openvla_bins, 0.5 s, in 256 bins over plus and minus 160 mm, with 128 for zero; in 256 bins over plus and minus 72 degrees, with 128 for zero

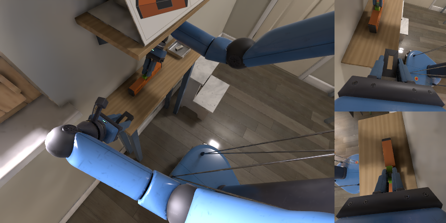R -95 -182 705, -40 80 46, -83 -52 18, 15. L -166 35 561, 32 -15 94, 82 54 -19, 36. Base. Camera 1394, 10 -47 -88

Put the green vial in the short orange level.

125 131 132 134 132 127 0 128 128 128 128 128 128 73 128 128 128
